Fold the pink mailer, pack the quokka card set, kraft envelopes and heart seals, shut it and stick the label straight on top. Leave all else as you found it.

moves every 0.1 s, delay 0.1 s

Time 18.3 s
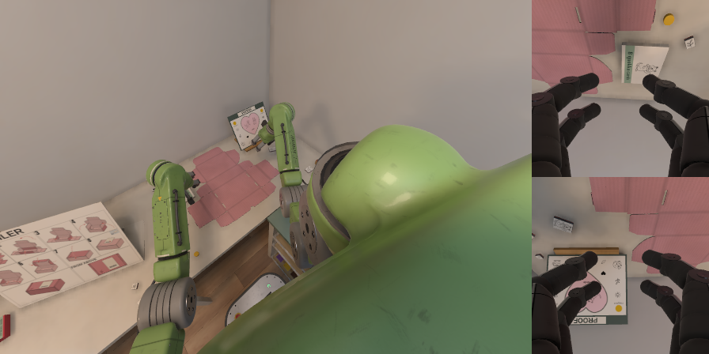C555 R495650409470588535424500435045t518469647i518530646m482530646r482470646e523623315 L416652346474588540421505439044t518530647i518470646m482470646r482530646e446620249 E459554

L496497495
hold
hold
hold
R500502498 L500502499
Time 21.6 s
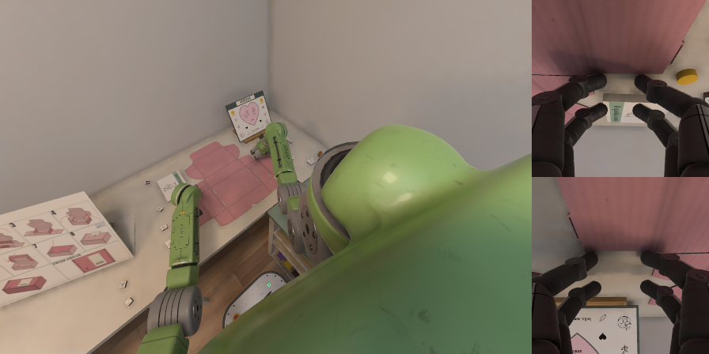C555 R492677418469588537423500436043t518470647i518529646m482530646r482470646e522626320 L411677349462580545424500435028t518522647i518478646m482478647r482522647e448629245 E459554

R513505476i500503501 L513503476499499500500
R513505476i500504501 L514503477
R513505477 L514503477t501501500
R514505477499499499500i500504502 L514503478i500499501
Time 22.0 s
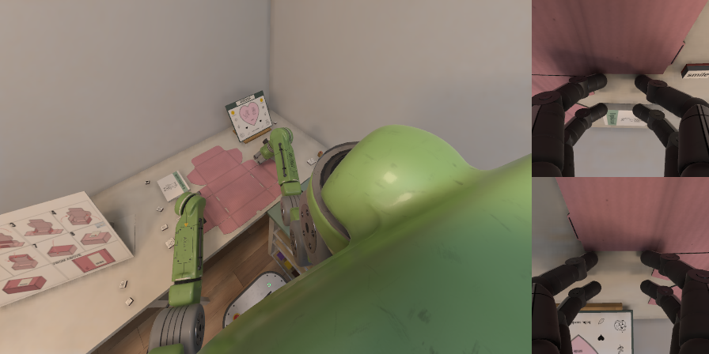C555 R496677410469588537424500435043t518470647i518529646m482530646r482470646e524630312 L416677340461580545424500435027t518522647i518478646m482478647r482522647e451632237 E459554

R514505477t501499500i500504502 L514503478
R514505477i500505502 L514503478
R513506478 L514503478
R510506483 L510503484499499500500i500498501
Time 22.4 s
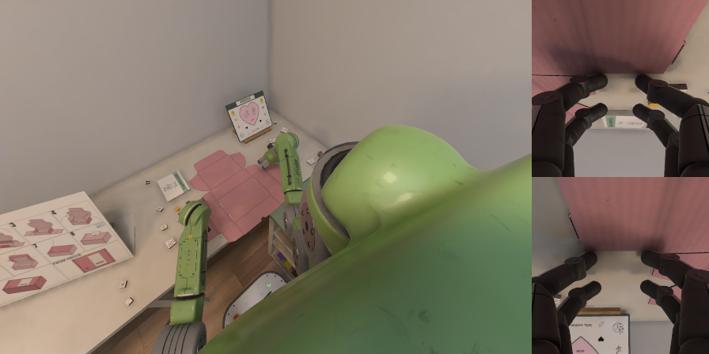C555 R502677402469588536424500435044t519469647i518529647m482530646r482470646e526633304 L422677332461580545424500435027t519522646i518479646m482478647r482522647e453633228 E459554

Ri500505501
L501503497
Ri500506501 Li500497501
R500504497t500501500 L500502499t500499500i500500501m500501500r500498500
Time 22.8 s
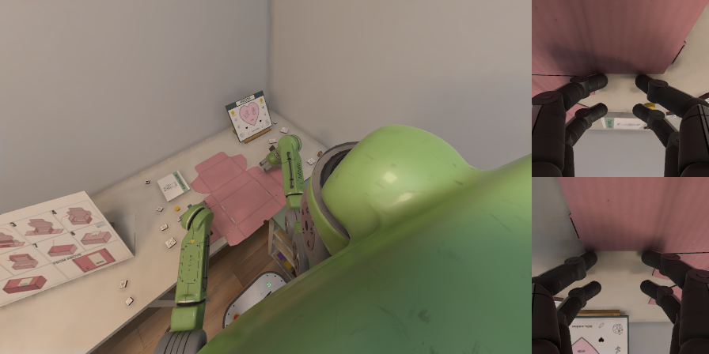C554 R503677400469588536424500435045t519469647i518530646m482530646r482470646e527634301 L424677329461581544425500434027t519522646i518479646m482478647r482522647e453634225 E459554

R498488497498500500500 L500486499500499499500t500497499i500505499m500505499r500493498
R495468498496502500500 L502465500502497497500t500491497i500513496m500513496r500486495
R491462492490510500500i500501500 L514461495507490492500t500487496i500519493m500519493r500481493
R488475481481518501500i500497499 L530475485513481486500t500502501i500496501m500497501r500505501
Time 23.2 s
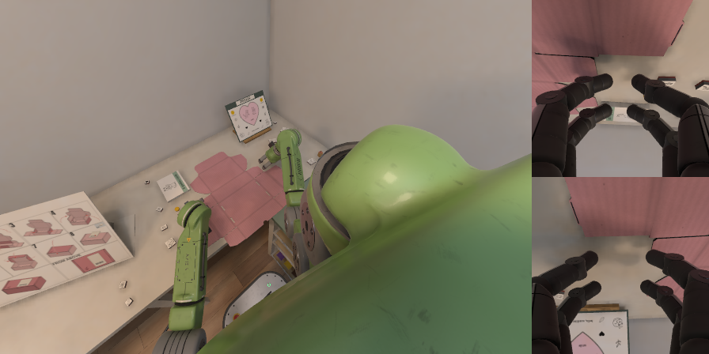C555 R502669399470589533422497437048t519470647i518535648m482530646r482470646e527632302 L425668329462581545427504431013t519516644i518487644m482486644r482512644e453633225 E459554

R487489473475523501500i500496499 L540489478516476482500r500511504
R487496472473525501500 L544496476517474480500t500507503i500488504m500489504
R488500476477522501500 L538499480515478482500
R493500486487512501500 L521501489508488490500
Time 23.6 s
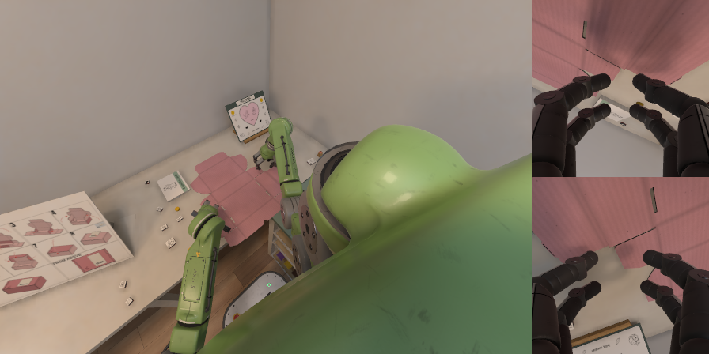C555 R497665388475596510407480469045t519470647i518531647m482530646r482470646e524625308 L441664321466579550458535416023t519520647i518481646m482481646r482519646e455632217 E459554

R498500495
L500500499
hold
R500499499500500500500
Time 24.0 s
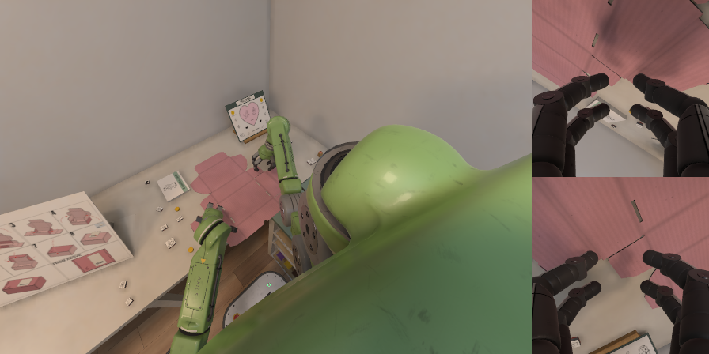C555 R496666386475597505406477477045t519470647i518531647m482530646r482470646e523623309 L444664320467579552466541415024t519520647i518480647m482481646r482520647e455632213 E459554

R500498498
hold
L500500499
L500499499
R501499501502499500500 L497499500499501501500
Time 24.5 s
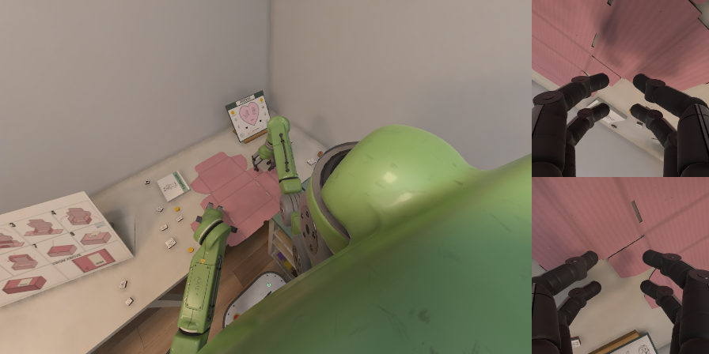C555 R496665386475597505406477477045t519470647i518531647m482530646r482470646e523623309 L444664320467579552465541416024t519520647i518480647m482481646r482520647e455632213 E459554

R502498503504496500500 L493499501498504503500
R499498496497502500500 L504500495502498498500
R493499484485514501500 L525500485510486489500
R489501475477522501500 L540500478515477482500
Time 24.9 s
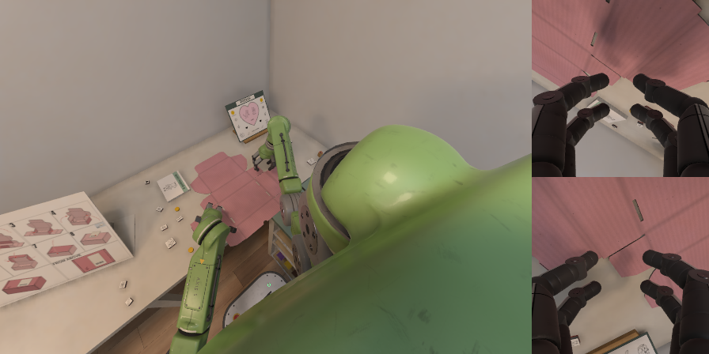C555 R496665385475597503405476479045t519470647i518531647m482530646r482470646e523623309 L445664319467579552468543415024t519520647i518480647m482480646r482520647e455632213 E459554

R488501472474525501500 L544500476517474480500
R488501471474525502500 L544500476517474480500
R488502472474525502500 L544501477517474480500
R488503472473525502500 L546505480518476481500
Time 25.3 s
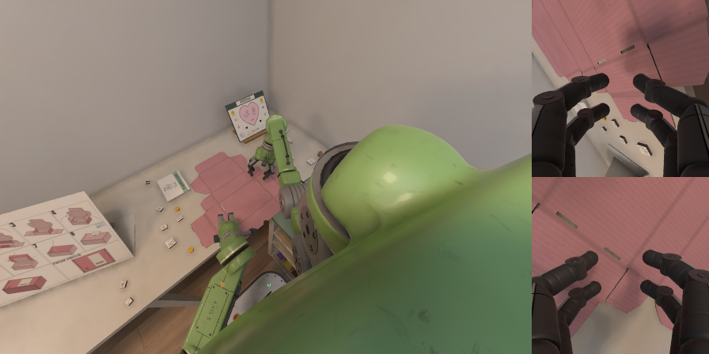C555 R491666374469593478406474522045t519470647i518531647m482530646r482470646e522615312 L463663310468574559512565425024t519520647i518480647m482480646r482520647e453632205 E459554

R488503472473525502500 L548511483518478484500
R489504472473525502500 L545522491516484491500
R489506471474525502500 L539532500514492500500
R491511477479520501500 L529536505512498505500
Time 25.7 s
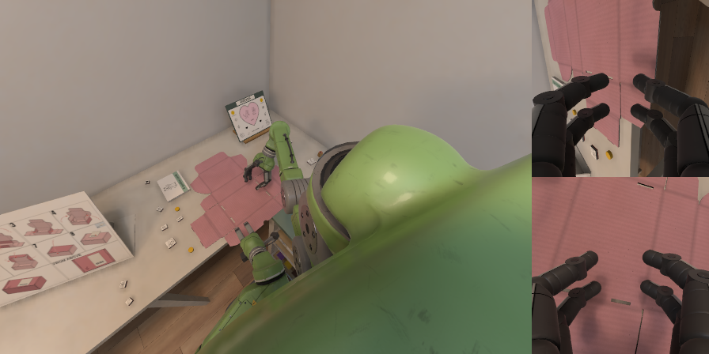C555 R485667362455579458422489561045t519470647i518531647m482530646r482470646e523609313 L482670305463564567542576450024t519520647i518480647m482480646r482520647e452634206 E459554

R495517485486512501500 L519534504510500507500
R497520492493506501500 L510525503507500505500
R498520496
R499514498 L500502499
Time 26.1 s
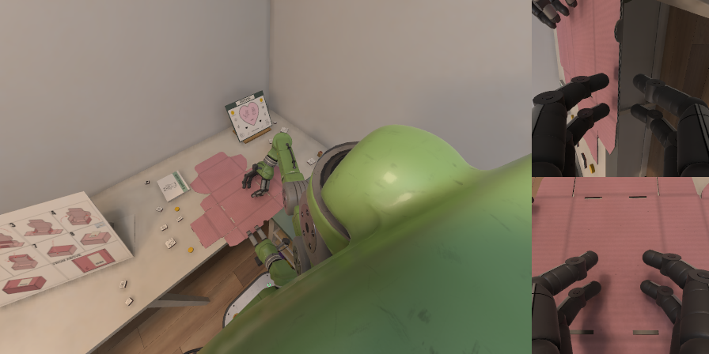C555 R483674356447570452433500574045t519470647i518531647m482530646r482470646e524610312 L489682307457552574535585461024t519520647i518480647m482480646r482520647e458637211 E459554

R501507498
Rm500502501
hold
Rr500501501
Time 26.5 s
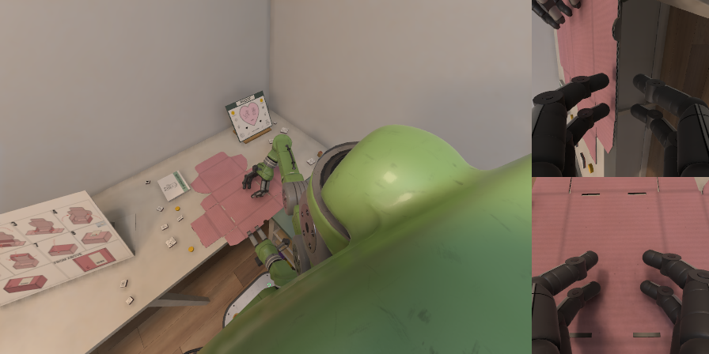C554 R483675358447570453434500575045t519470647i518531647m482530646r482469646e524612314 L489682308457552574535585461024t519520647i518480647m482480646r482520647e458637213 E459554

hold
Rr500502501 L499500501
Rm500502501 L499500503
hold
Rr500502501
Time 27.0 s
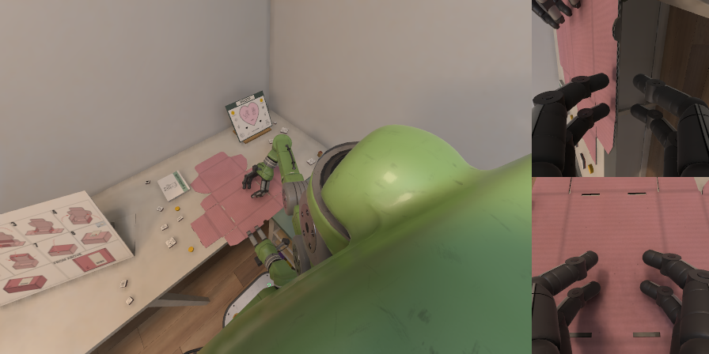C554 R483675358447570453434500575045t519470647i518531647m482530646r482469646e524612314 L488682308457552574535585461024t519520647i518480647m482480646r482520647e458637213 E459554

hold
hold
Rm500502501r500502501 L492500509
L485498516499501499500
L484491516495502493500
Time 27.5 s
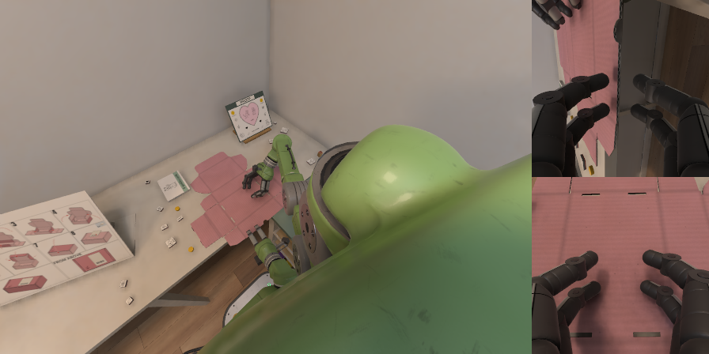C554 R483675358447570453434500575045t519470647i518531647m482530646r482469646e524611314 L487682310457552574535585461024t519520647i518480647m482480646r482520647e458637213 E459554

Rr500502501 L487484513490504487500
Rm500502502 L489481511489507481500
L490482510490509478500
L490484510491510476500t500496499
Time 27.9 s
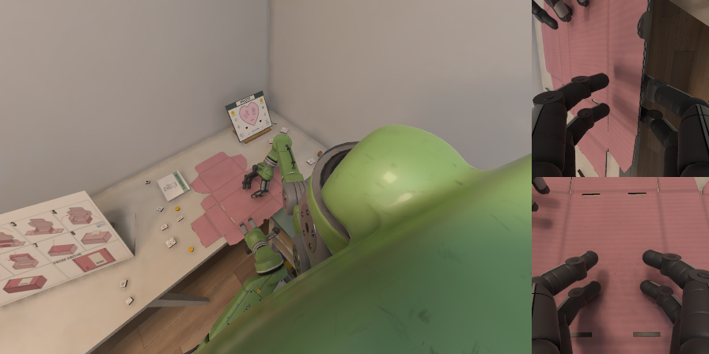C554 R483675358447570453434500575045t519470647i518531647m482530647r482469647e524611314 L482677315471566569546573449027t519523648i518480647m482480646r482520647e455636210 E459554

Rm500503501 L490487511492509476500t500494498
L490489511490507477500t499493498
L490491511486504478500t499492497
L491493512480501481500t500491497
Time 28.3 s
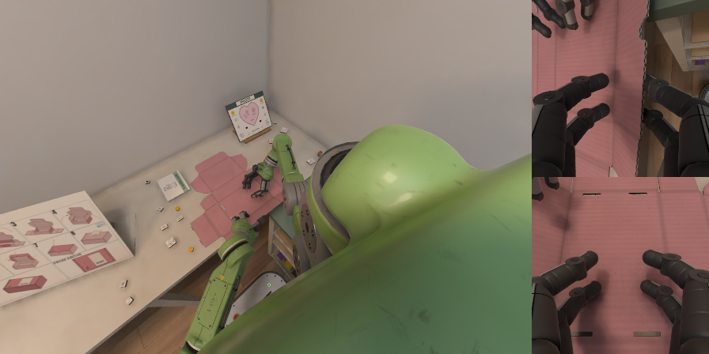C554 R483675358447570453434500575045t519470647i518531647m482531647r482470647e524612313 L479673318504579561559547434028t519525648i518480647m482480646r482520647e454633208 E459554

L492495511476500485500t500491497
L493497510474499490500t500491498
Rm500502500r500500501 L493499510473499494500
Rr500499500 L494503510472499498500t500492498
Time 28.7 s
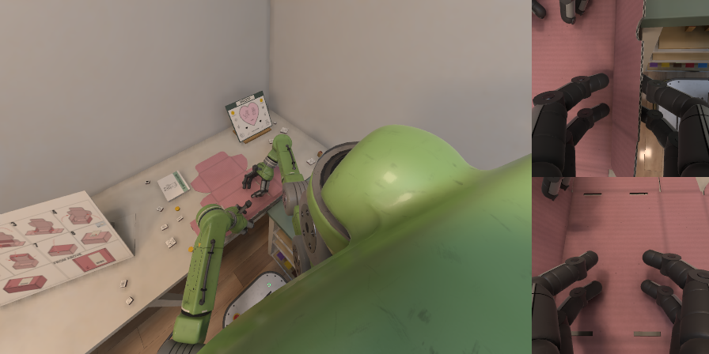C554 R483675358446570453434500575045t519470647i518531647m482531647r482471647e524612313 L477671321523591535565512425025t518521647i518480647m482480646r482520647e455628225 E459554

Rm500501500 L495506509472500502500
L498511507473501508500
L500514505476502511500
L501511502484502509500
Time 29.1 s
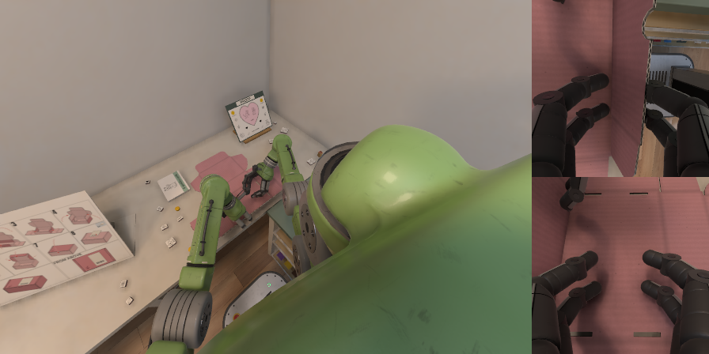C554 R483675358447570453434500575045t519470647i518531647m482531646r482470646e524612313 L475674323521598499565485425022t518518646i518480647m482480646r482520647e457617248 E459554

R501507498 Lt501497499
Lt501498500
Rm500502501 Lt501499500
Rr500500501 Lt500499500
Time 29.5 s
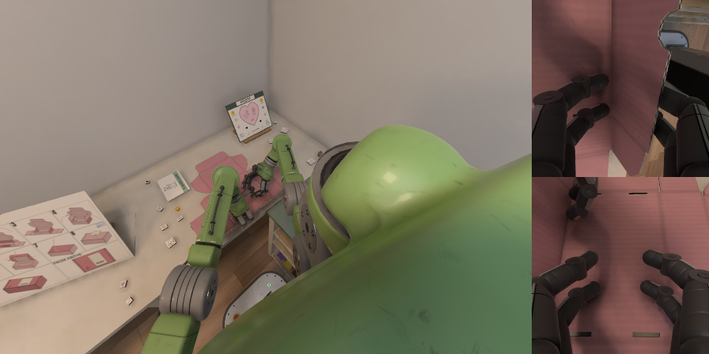C554 R482675358447570453434500575045t519470647i518531647m482530646r482469646e524611313 L475676323514598485564479426020t519516646i518480647m482480646r482520647e459613256 E459554

Lt499500500i500503500m500503500r500497500
L498501501t499501501i500505500m500505500r500495500
L497501501499501500500i500505500r500495500
Li500505500m500505500r500495500
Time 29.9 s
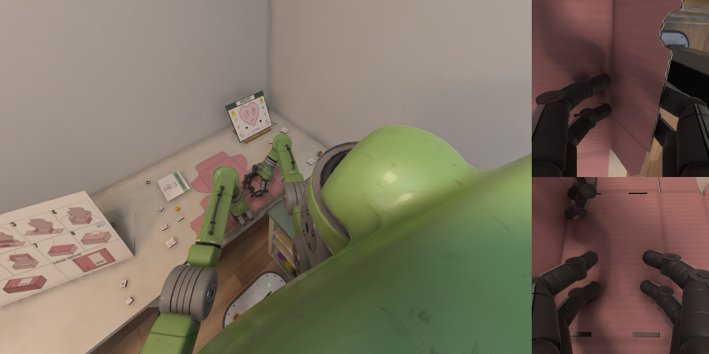C554 R482675358447570453434500575045t519470647i518531647m482530646r482469646e524611313 L475676323514598485564480426020t518520647i518483647m482484647r482517647e459613256 E459554

Lt500499499i500505500m500505500r500495500
Rm500502502 L499502500i500505500m500505500r500501500
Li500505500m500505500r500501500
Rr500500501 L499503500i500505500m500505500
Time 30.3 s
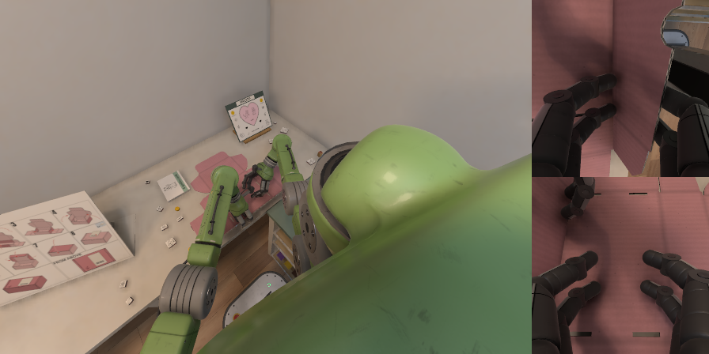C554 R482675358447570453434500575045t519470647i518531647m482530647r482469647e524611313 L475676323514598485564479426015t518520647i518489647m482489647r482515647e459613257 E459554

R503504498501498499500m500503501 L499503500t501500500i500505500m500505500
R507493498505492500500 L499505500t500499500i500501499m500501499r500498499
R512481499510486501500 L499506500t500489496i500513493m500513493r500484493
R515477502514482502500m500500499 L500507498t500480492i500524486m500524486r500471486
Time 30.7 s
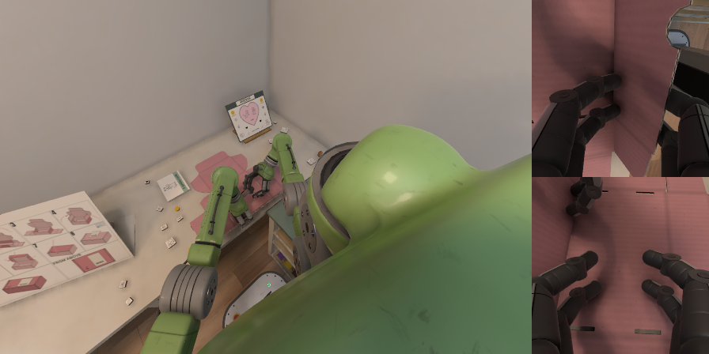C555 R484673357450572453429496570045t519470647i518531647m482532648r482470647e524611312 L475677323514598485564479426011t519520647i518494646m482493646r482516647e459613256 E459554

R517483501515480502500m500498499r500500499 L501507497t500477489i500530481m500530481r500467482
R518488500516478503500 L501508495t500482491m500529481
R519490500516478503500e501496493 L502510495t500484492r500469482
R519491500516478502500e502494492 Le501507500
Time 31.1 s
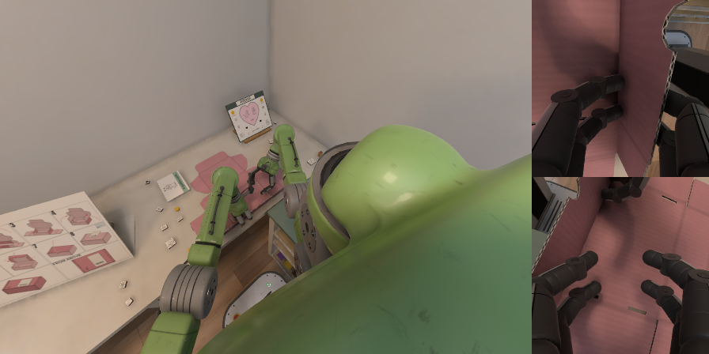C555 R492667358460581457413480545045t519470647i518531647m482531647r482470647e525608309 L474678323514598486564480426000t519512644i518497644m482497644r482511645e459613256 E459554

R518490501516478502500e502496490
R518490501515479502500e502503489 Lt500483492e500505500
R519490501515479502500 L502510494
R519491501516479502500
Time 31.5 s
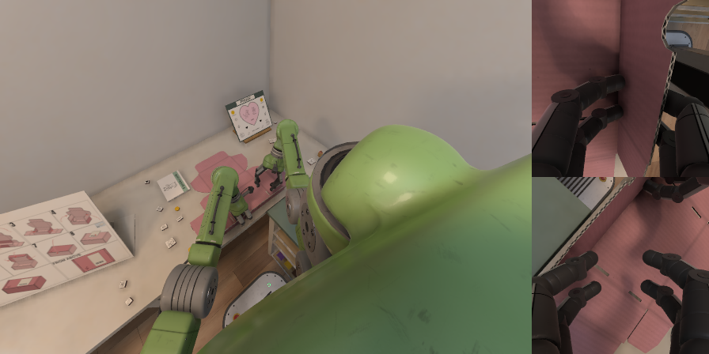C555 R500663359469589465405471511045t519470647i518531647m482531647r482470646e526607304 L474678324514598486564480426000t519512644i518497644m482497644r482511645e459614256 E459554

R520491501516478502500
R522492499516479502500
R526493497516479501500
R531494495517480501500
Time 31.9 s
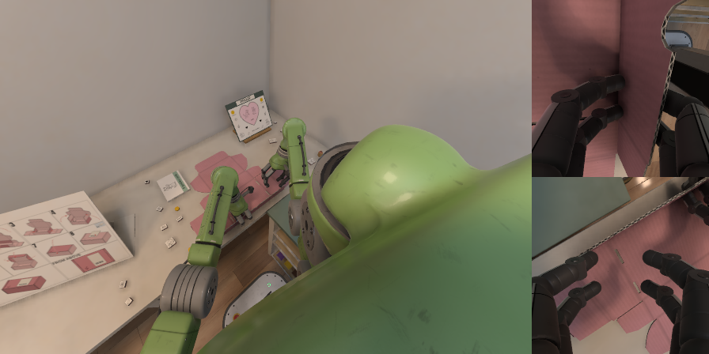C555 R509660359475594479408470474045t519470647i518531647m482531647r482470646e527611297 L474678324514598486564480426000t519512644i518497644m482497644r482511645e459614256 E459554

R536496493517480500500e506512474
R541500491518480500500e505511471 Le500502500
R540507491517481499500
R530525494511486498500e501518481 Le501502499
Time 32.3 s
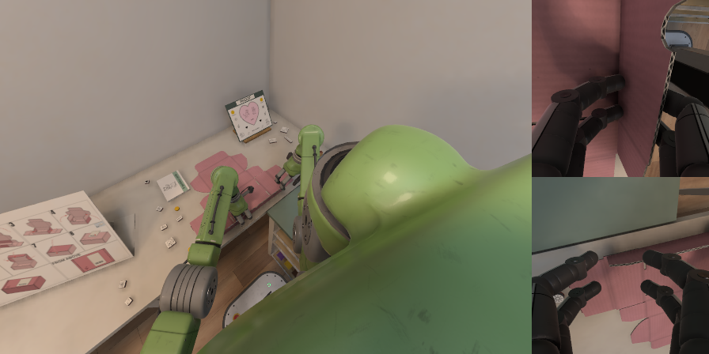C554 R525659357478597497420480443045t519470647i518531647m482531647r482470646e530616287 L474677324514598486564480426000t519512644i518497644m482497644r482511645e459613256 E459554

R516537500504491497500 L502510494498500500500
R498528509
R484511518499499498500
R475501521498500498500
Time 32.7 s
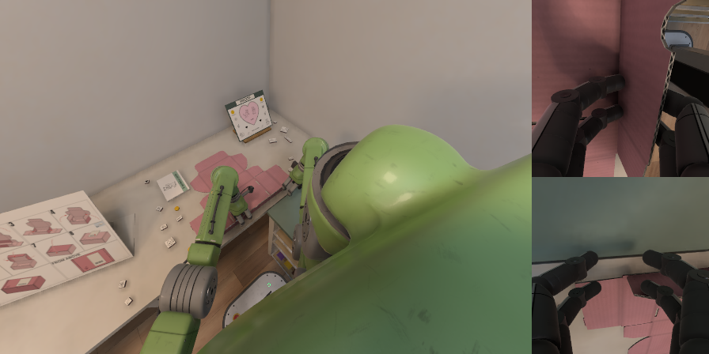C555 R529669359480598500427485434045t519470647i518531647m482531647r482470646e530622283 L474677324513598486564481426000t519512644i518497644m482497644r482511644e459613256 E459554

R471500520497500499500 L502510494
R466500515496500502500
R462501507495500504500
R458502493493500506500
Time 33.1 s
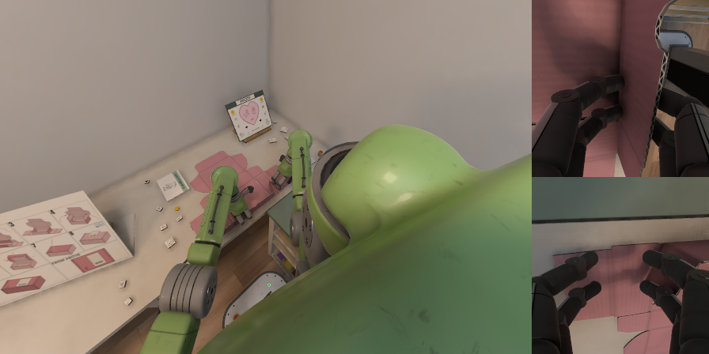C555 R516670366480598495427481434045t519470647i518531647m482530647r482470646e529621293 L474677324513598486564480426000t519511643i518497644m482497644r482511644e459613256 E459554

R459502480491499508500
R467503469491499509500
R480502467493499508500
R491501477496500505500i500503500
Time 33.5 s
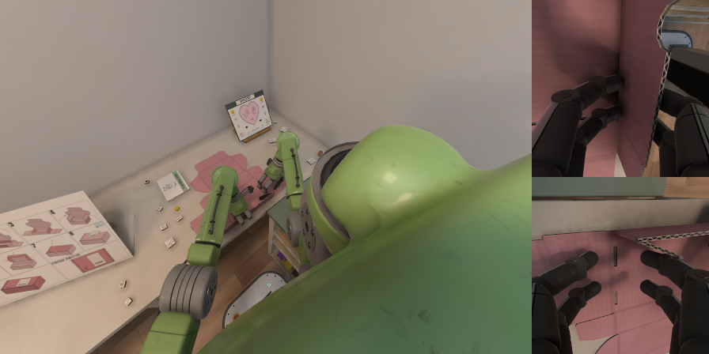C555 R501671357470594483430467437043t519470647i518529646m482530647r482470646e527618293 L474677324514598486564480426000t519511644i518497644m482497644r482511644e459613256 E459554

R499500495498500502500
R508501517499500501500i500503501
R517500533500500501500
R526499537502500502500
